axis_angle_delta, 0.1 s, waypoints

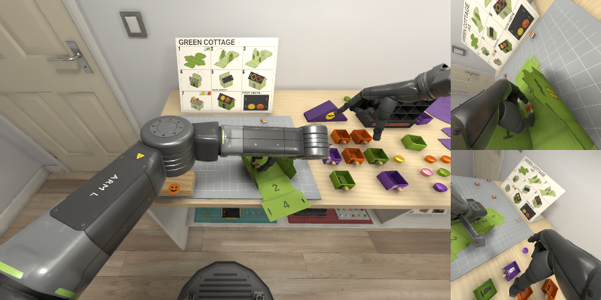R 473 -366 181, -7 13 -99, 87 49 0, 72, tips 15 -12 123, 15 106 124, 6 44 75, -10 40 66, -21 39 60. L 450 -110 25, -12 32 -94, -94 -33 0, 17, tips 15 -24 124, 15 -69 125, 6 -44 66, -10 -42 59, -22 -41 54. Base. Head 0 45. Camera 108 -4 493, 65 0 -76, 0 -100 0

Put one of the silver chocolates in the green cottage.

right position: 0.0 0.0 0.0; rotation: 0.07 0.03 1.00 0.6; gripper: 7.2; thumb: 0.0 0.0 0.1; index: 0.0 0.0 0.0; middle: 0.0 -0.1 -0.1; ring: 0.0 0.0 0.0; little: 0.0 0.0 -0.1
left position: 0.0 0.0 2.0; rotation: -0.30 0.04 -0.95 0.4; gripper: 1.8; thumb: 0.0 0.1 0.0; index: 0.0 0.0 0.0; middle: 0.0 0.0 0.4; ring: 0.0 0.0 0.3; little: 0.0 0.0 0.1
base: 0.0 0.1 0.0
head: 0.9 -0.4
